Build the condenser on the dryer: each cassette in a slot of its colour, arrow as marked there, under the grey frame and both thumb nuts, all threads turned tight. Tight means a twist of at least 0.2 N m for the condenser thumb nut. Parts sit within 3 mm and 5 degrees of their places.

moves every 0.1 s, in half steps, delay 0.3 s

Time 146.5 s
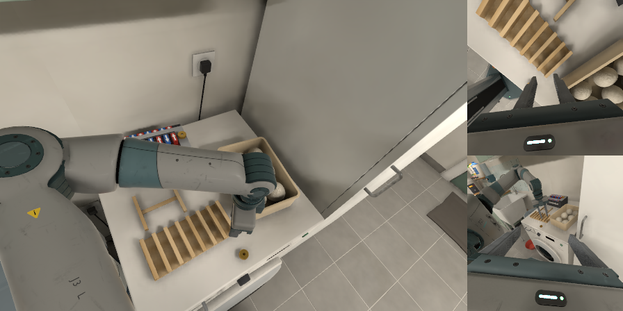C552 R639590286412544519536535587128e724631233 L523658307500600501503499600044e441573290

L524528458498478499500
L512526476
L504520488
L501514496
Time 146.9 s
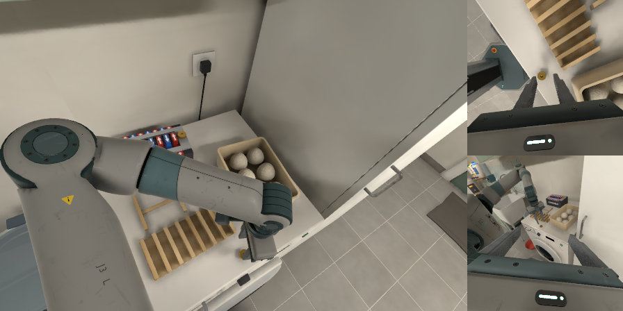C552 R639590286412544519536534587128e724631233 L531663294500600501479499598044e449574296

L500506497500498500500
L498502499
hold
hold
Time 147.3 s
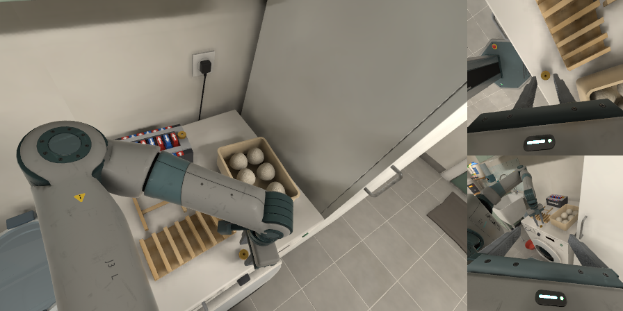C552 R639590286412544519536534587128e724631233 L532666293500600500477500597044e450577297

hold
hold
L498500499
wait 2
L496504499
L493508499
L493518499
L496524499
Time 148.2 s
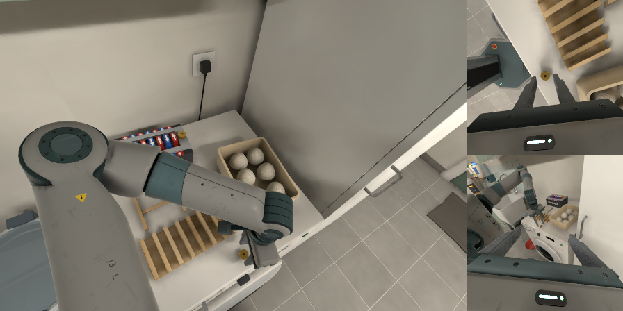C552 R639590286412544519536535587128e724631233 L532666293500600500477500597044e450577298

L497524497
L498518499
L498510499
hold
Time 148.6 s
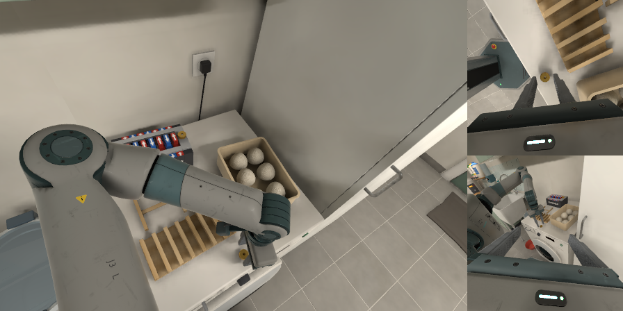C552 R639590286412544519536534587128e724631233 L531669293500600500477500597044e450579298

hold
L497500497501500498468
hold
hold
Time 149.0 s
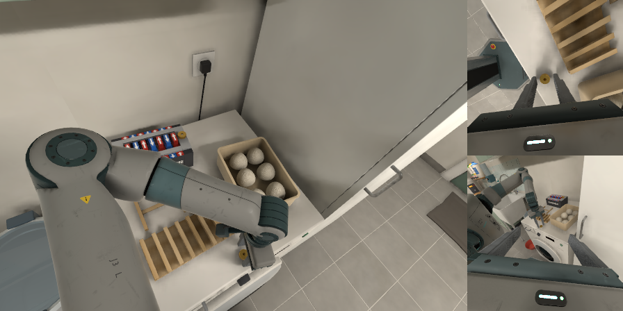C552 R639590286412544519536534587128e724631233 L531671294500600500477500597044e450581298

hold
hold
hold
L500490497
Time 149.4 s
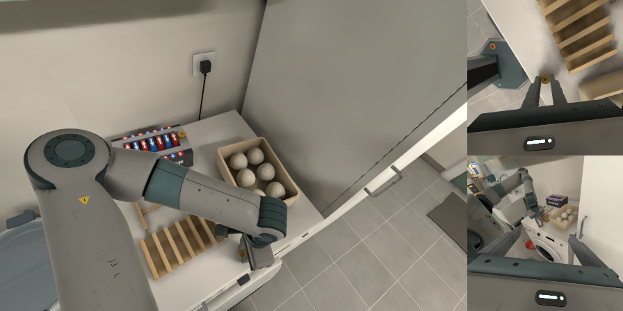C552 R639590286412544519536534587128e724631233 L531671293500600500477500597024e449581298

L497476500
L487444507500496500500
L472414516500488500500
L450394529500480500500
L433390541499472502500e432432435
L416394550499464502500e431440426
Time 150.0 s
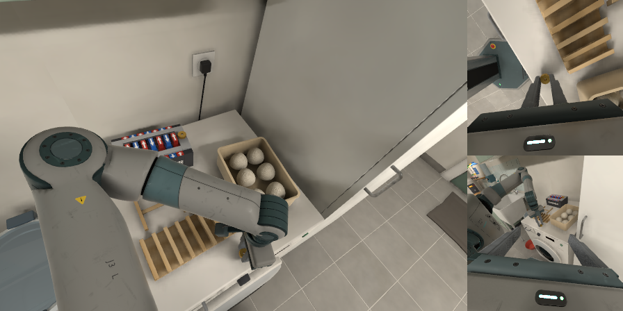C552 R639590287412544519536535587128e724631233 L530668294500600501476500597024e448579297

L406404558500460500500
L396428565500456500500
L389452570500454500500
L382476572499450502500
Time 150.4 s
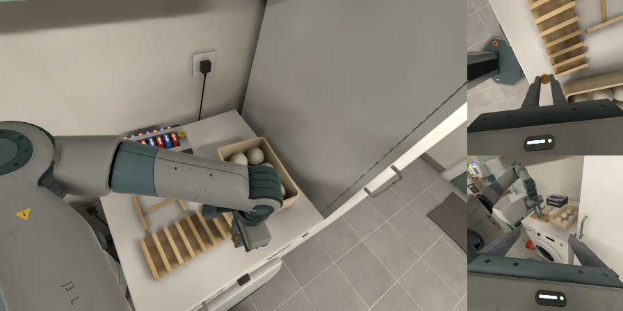C552 R639590286412544519536534587128e724631233 L522651300500600500463500593024e439568287

L380488575500450503500
L380496575502448501500e458514453
L380498575502450501500e466512459
L380498575502450501500e472514467
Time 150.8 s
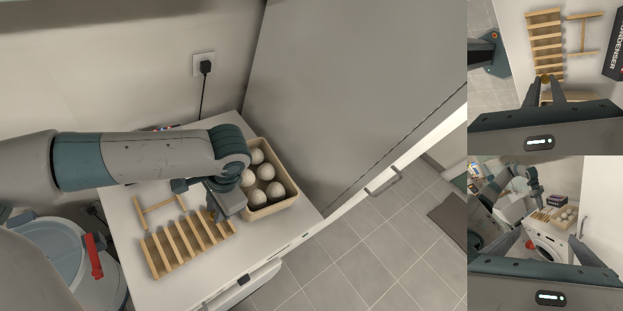C552 R639590286412544519536534587128e724631233 L503642313501600499439501579024e426567274

L378500574502450501500e479514475
L380500575500448503500e485512483
L380500575500448503500e490510490
L380500575500448503500e495510496
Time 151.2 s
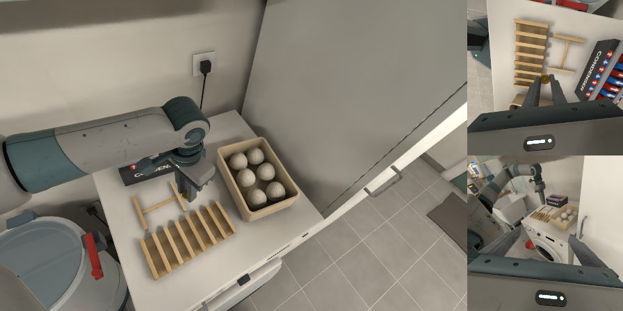C552 R639590286412544519536534587128e724631233 L486641324501600499421501562024e421569269

L381498576502450501500e502508507
L381498576503450503500e507506513
L381498576503450503500e512506520
L381498576502448504500e519508528
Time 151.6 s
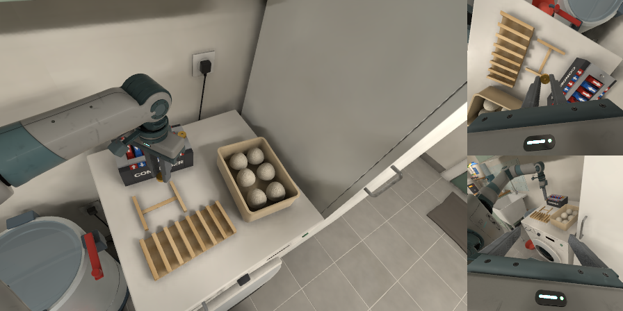C552 R639590286412544519536534587128e724631233 L467642336501600499407501537024e419571266

L385500574502450501500e525508539
L399502565502456501500e527508540
L419506552502466501500
L447510534500478503500
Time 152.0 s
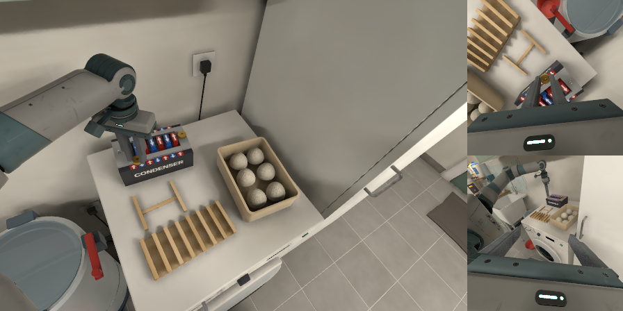C552 R639590286412544519536534587128e724631233 L448641348501600499400501510024e420572268

L472514519500488503500
L491512508
L499508502502498501500
hold
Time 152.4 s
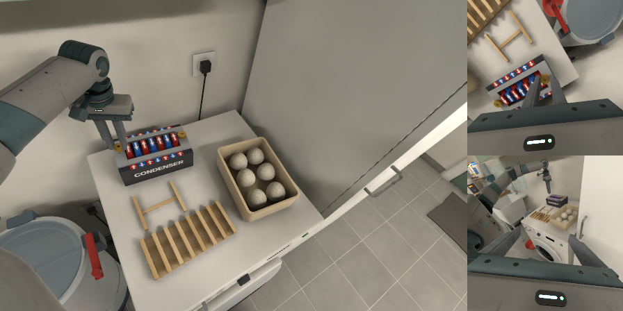C552 R639590287412544519536534587128e724631233 L434643357501600499401501489024e424573273

L500502497
hold
hold
hold
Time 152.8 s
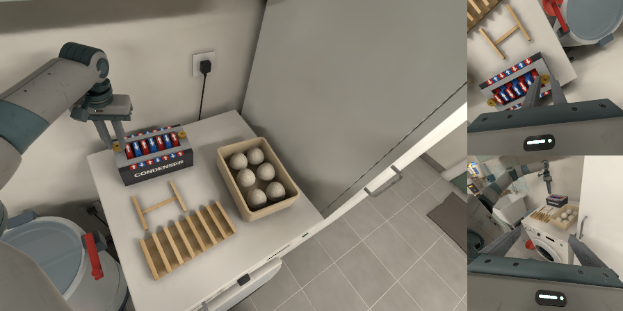C552 R639590286412544519536534587128e724631233 L433644359500600499401500486024e424574274

hold
hold
hold
L503498497
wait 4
L498498499
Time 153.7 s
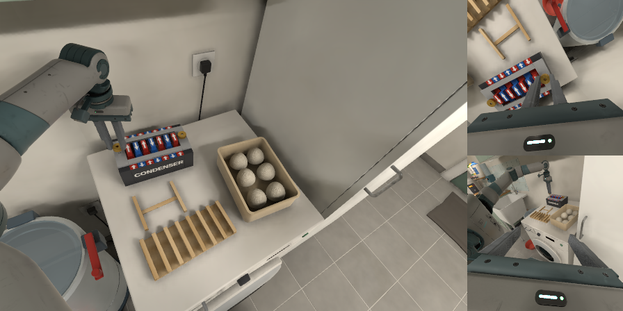C552 R639590286412544519536534587128e724631233 L433645359500600499401500486024e424574274

L498500499501500498500
L498504499
L500508497
L500512497
L500512497
L500512497
L500510497
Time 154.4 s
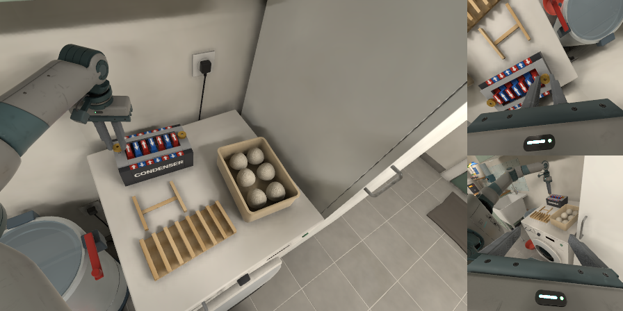C552 R639590286412544519536534587128e724631233 L433645359500600500401500486024e424575274

hold
L501502498
hold
hold
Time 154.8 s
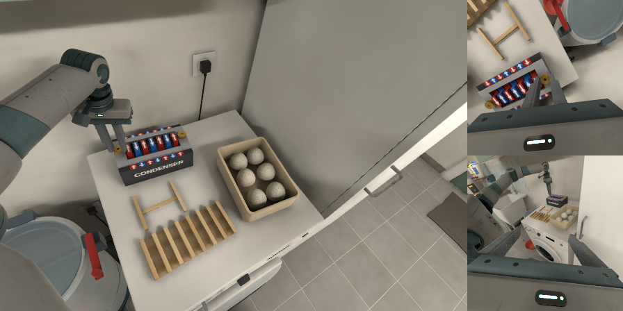C552 R639590286412544519536534587128e724631233 L433648359500600500401500486024e424576274

L501500498502518501500
L501500498502542501500
L501500498500580500500e503504505
L501500498500614500500
L501500498500636500500e503502505
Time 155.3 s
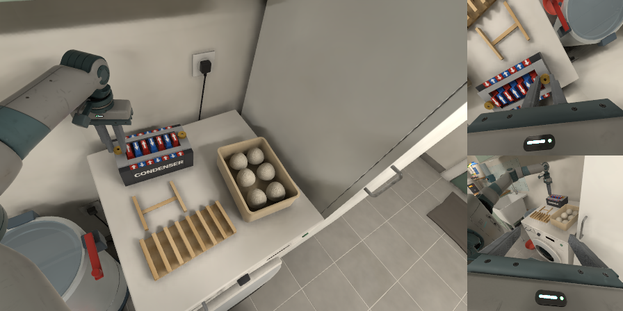C552 R639590286412544519536534587128e724631233 L433648358500600500401500488024e424576274

L501500498500646500500
L501500498500650500500
L501500498500650500500
L501500498500650500500e502508504
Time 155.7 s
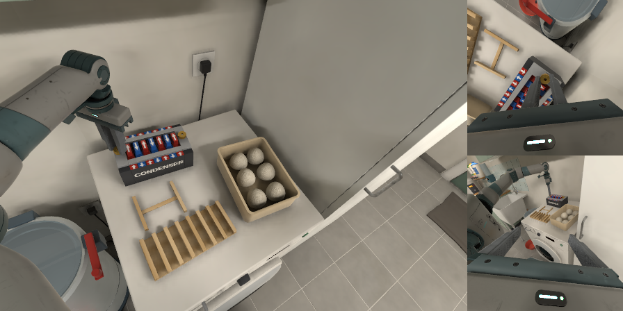C552 R639590286412544519536534587128e724631233 L433648358500600500408500540024e423577274

L501500498500650500500
L501500498500652500500
L501500498500652500500e502506501
L501500498501652498500
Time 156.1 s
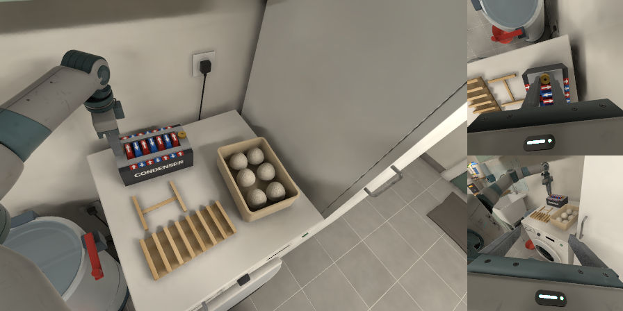C552 R639590286412544519536534587128e724631233 L433648358500600500466500594024e423578274

L501500498501652498500
L501500498500652500500e502506504
L501500498500646500500
L501500498500624500500
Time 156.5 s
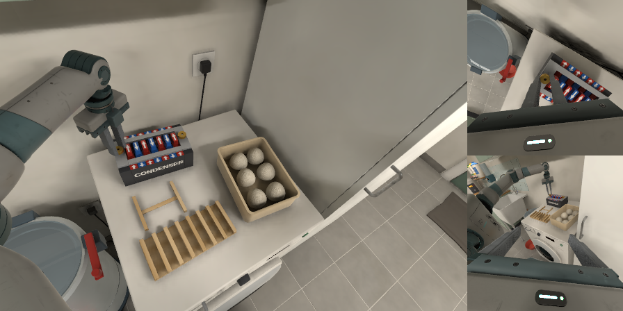C552 R639590286412544519536534587128e724631233 L433648358500600500556500583024e423580274

L501500498500594500500
L501500498500558500500
L501498498500530500500
hold
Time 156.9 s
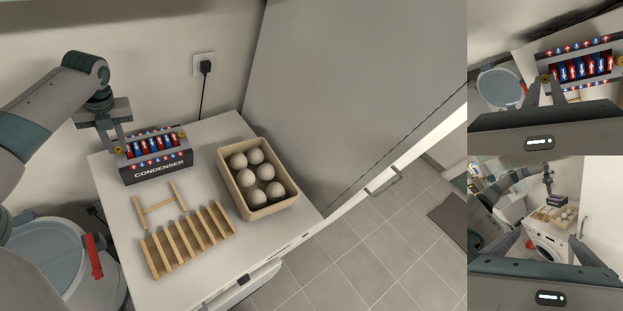C552 R639590286412544519536534587128e724631233 L433648358500600500596500528024e423580274

hold
hold
hold
L501500498500500500510
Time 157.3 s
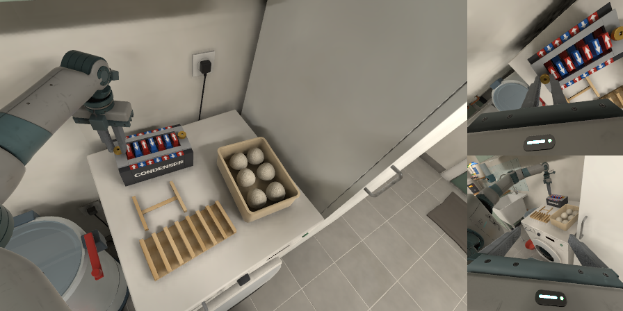C552 R639590286412544519536534587128e724631233 L433648359500600500600500503024e423581274

hold
hold
hold
L498496496500496500500
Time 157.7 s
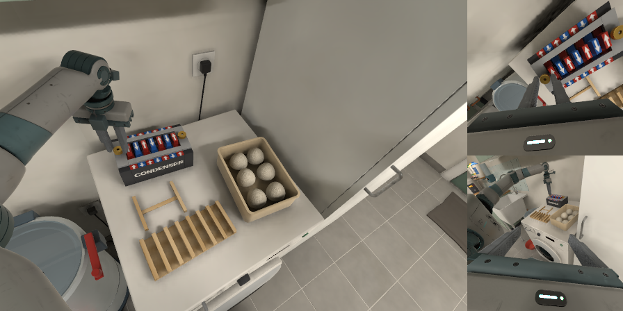C552 R639590286412544519536534587128e724631233 L433648359500600500600500502034e423581274

L498496496500476500500e503496503
L498498499500450500500
L500498500500414500500e506492505
L501498498500384500500
L500498497500364500500
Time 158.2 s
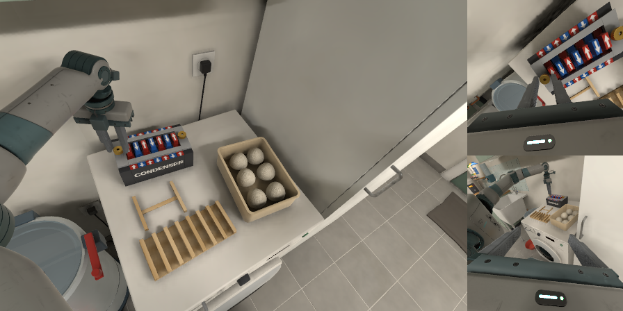C552 R639590286412544519536534587128e724631233 L433648359500600500600500505034e423581274

L500498497500354500500e504492501
L500498497500350500500
L500498497500350500500
L501498498500350500500e505496504
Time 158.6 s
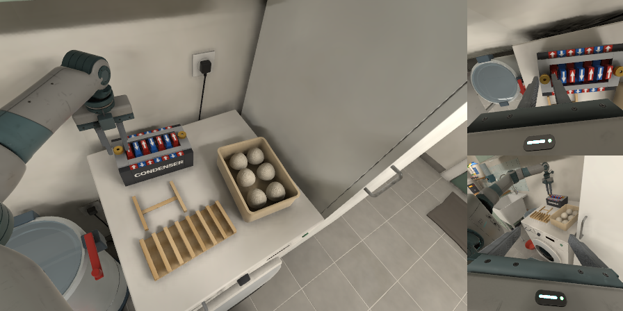C552 R639590286412544519536534587128e724631233 L433648359500600500582500557034e423580274

L501498498500350500500
L501498498500348500500e504492501
L500498497500348500500
L500498497500348500500
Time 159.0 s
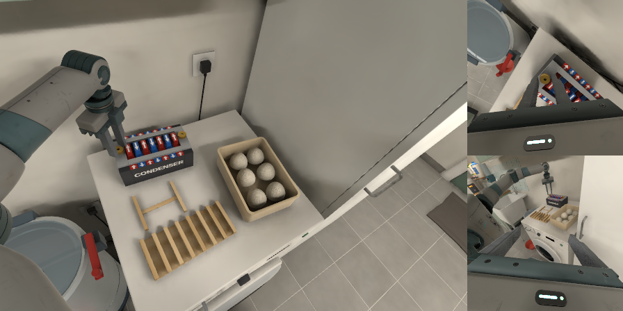C552 R639590286412544519536534587128e724631233 L433648359500600500514500599034e423579274

L498498499500350500500e506490505
L498498499500350500500
L500498497500350500500
L501498498500348500500e506492505
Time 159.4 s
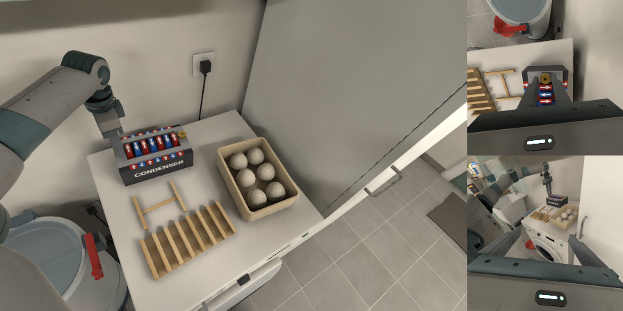C552 R639590286412544519536534587128e724631233 L433648359500600500436500577034e423578274

L500498497500348500500
L500498497500348500500
L500496497500350500500e506490505
L500498497500350500500
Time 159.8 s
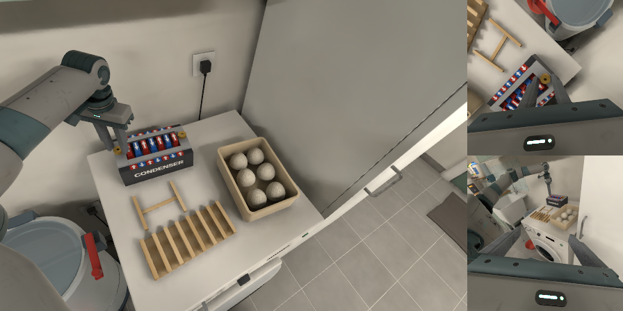C552 R639590286412544519536534587128e724631233 L433648359500600500400500505034e423576274

L500498497500348500500
L501498498500348500500e508490506
L500498497500348500500
L500498497500350500500
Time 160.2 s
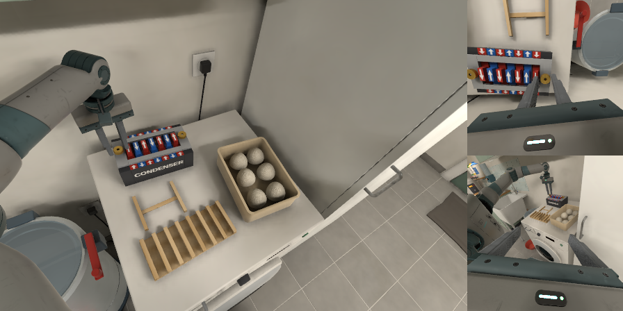C552 R639590286412544519536534587128e724631233 L433648359500600500429500430034e424575274

L500498497501350498500e505488504
L500498497500350500500
L500498497500352500500
L498498499502372501500
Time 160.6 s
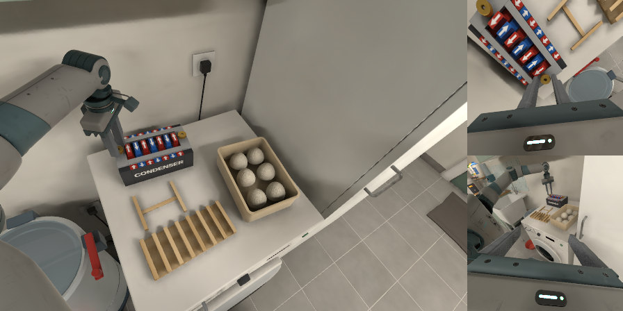C552 R639590286412544519536534587128e724631233 L433648359500600500504500400034e424574274

L500498500502398501500
L501498498500434500500
L500498497
hold
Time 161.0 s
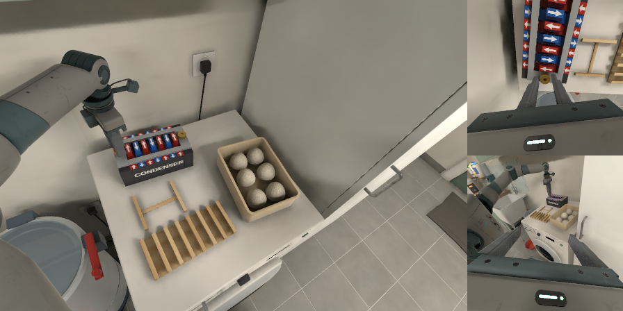C552 R639590286412544519536534587128e724631233 L433648359500600500575500433034e425572274

L500498497500496500478
hold
hold
hold
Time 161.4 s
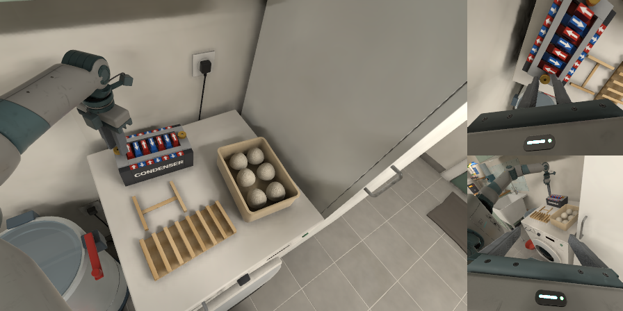C552 R639590286412544519536534587128e724631233 L433648359500600500590500457034e425572274

L500498497502504501500
L500498497500524500500e505496504
L500498497500552500500
L500498497500588500500
L501498498500618500500
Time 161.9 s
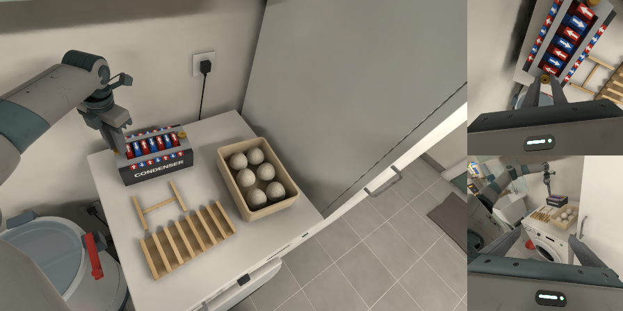C552 R639590286412544519536534587128e724631233 L433648359500600500589500455025e425572274

L500498497500636500500e500510503
L500498497500646500500
L500498497501648498500
L498498499500650500500e502510504
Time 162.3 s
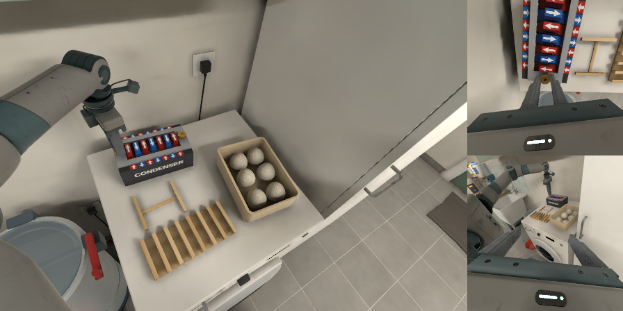C552 R639590286412544519536534587128e724631233 L433648359500600500559500420025e425572274

L500498500500650500500
L500498500500652500500
L500498500500652500500e503506505
L500498500500652500500
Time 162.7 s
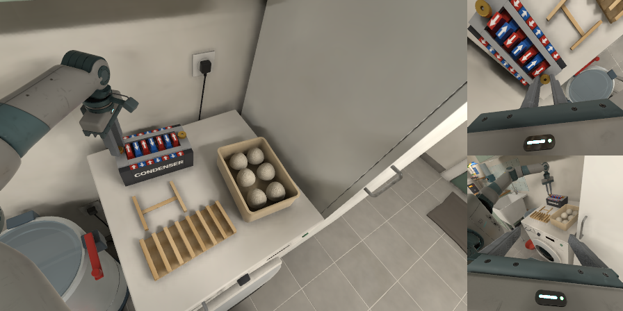C552 R639590286412544519536534587128e724631233 L433648358500600500482500402025e424574274

L500498500500652500500
L500498500501650498500e502506504
L500498500501650498500
L500498500503650500500
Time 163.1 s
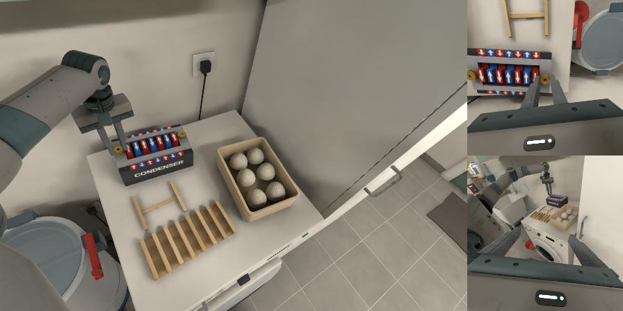C552 R639590286412544519536534587128e724631233 L433648358500600500415500447025e424575274

L500498500503652500500
L500498500501652498500e502508504
L501498498500652500500
L503498500500652500500
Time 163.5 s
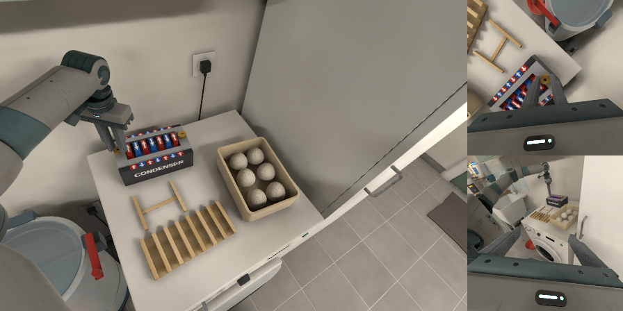C552 R639590286412544519536534587128e724631233 L432648358500600500403500526025e424576274

L503498500500652500500e503506505
L503498500500652500500
L501498498501650498500
L501498498500650500500e502508504
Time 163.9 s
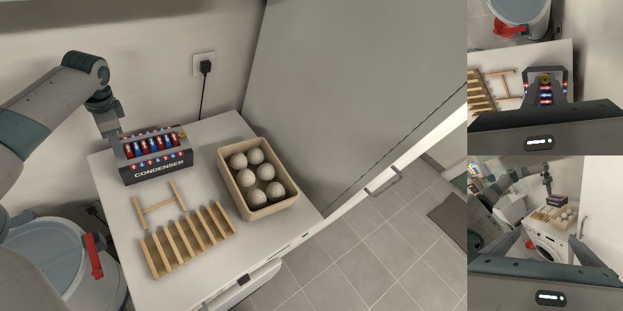C552 R639590286412544519536534587128e724631233 L432648358500600500455500589025e423578274

L501498498500652500500
L501498498500652500500e503504505
L501498498500652500500
L501498498500648500500
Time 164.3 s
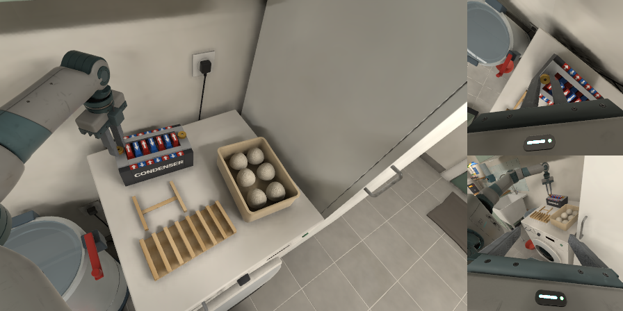C552 R639590287412544519536534587128e724631233 L432648359500600500535500594025e423579274

L501498498500628500500e503504505
L501498498500604500500
L501498498500566500500
L501498498500536500500
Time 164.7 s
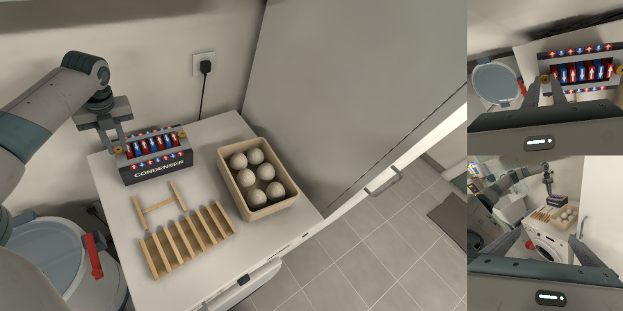C552 R639590286412544519536534587128e724631233 L433648359500600500593500538025e423580274

hold
hold
hold
hold
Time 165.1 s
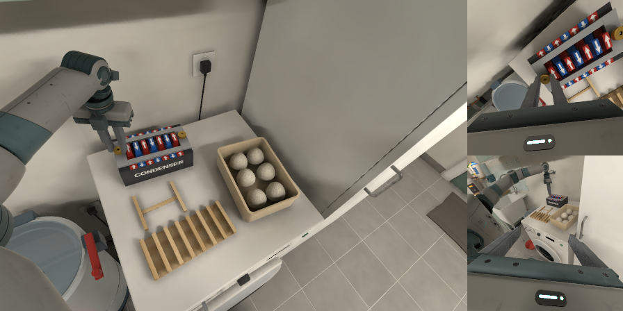C552 R639590286412544519536534587128e724631233 L433648359500600500600500502025e423580274

L501498498500500500510
L501498498500500500508
L500498497500496500500
L498498496500476500500
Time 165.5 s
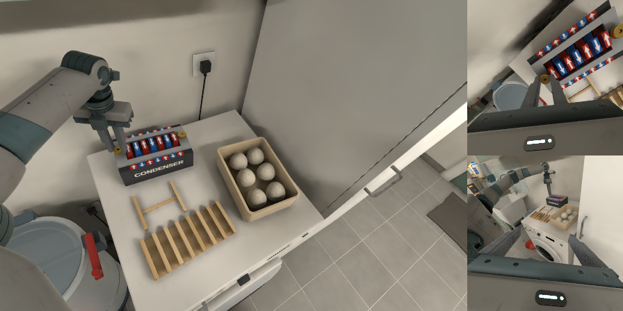C552 R639590286412544519536534587128e724631233 L433648359500600500600500501028e423580274

L498498496500448500500
L500498497500412500500e505496507
L500498497500382500500
L501498498500364500500
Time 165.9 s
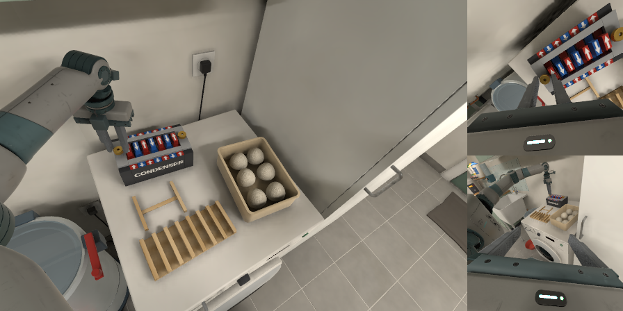C552 R639590286412544519536534587128e724631233 L433648359500600500600500507033e423580274

L500496497500354500500e505492504
L500496497500350500500
L498496499500350500500
L501498498500350500500e505494504
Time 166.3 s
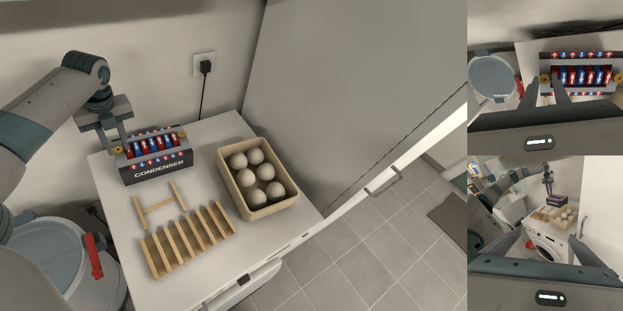C552 R639590286412544519536534587128e724631233 L433648359500600500576500564033e423580274

L501498498500350500500
L501498498500348500500e504490501
L500498497500348500500
L500498497500348500500
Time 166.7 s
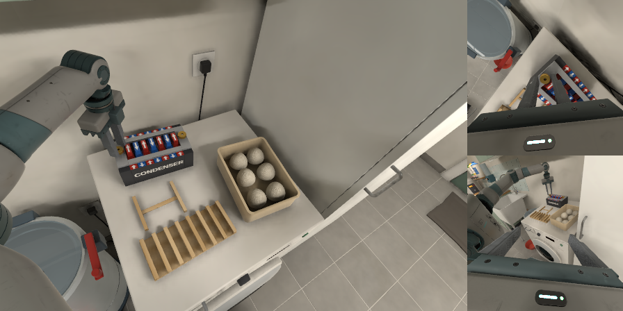C552 R639590286412544519536534587128e724631233 L433648359500600500494500600033e423579274

L500498497500350500500e505492504
L500498497500350500500
L500498497500350500500
L501498498500348500500e506492505
